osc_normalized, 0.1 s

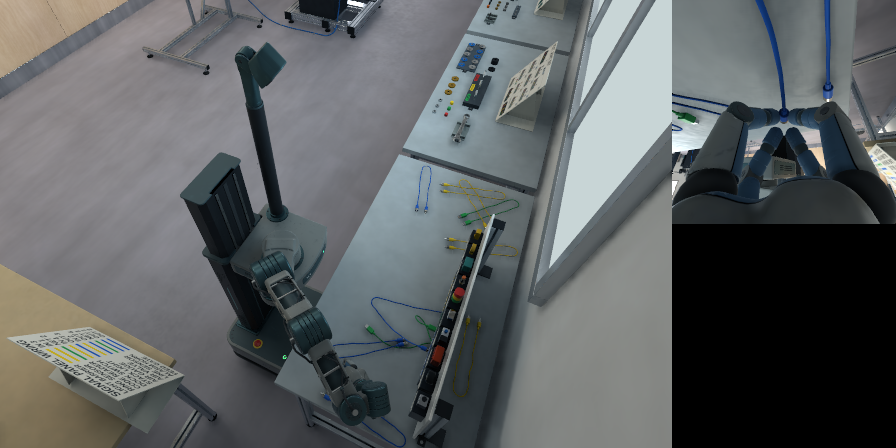R 429 -283 58, -52 24 -82, -83 -39 41, 17, tips 0 -20 157, 20 0 157, 0 16 156, -16 0 156. Base. Camera 589 -611 1385, -27 53 -81, 90 44 -1

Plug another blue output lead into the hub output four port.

[0.019, 0.042, 0.015, -0.024, -0.009, -0.110, 0.83, 0.000, 0.000, 0.000, 0.000, 0.000, 0.000, 0.000, 0.000, 0.000, 0.000, 0.000, 0.000, 0.000, 0.000, 0.000]
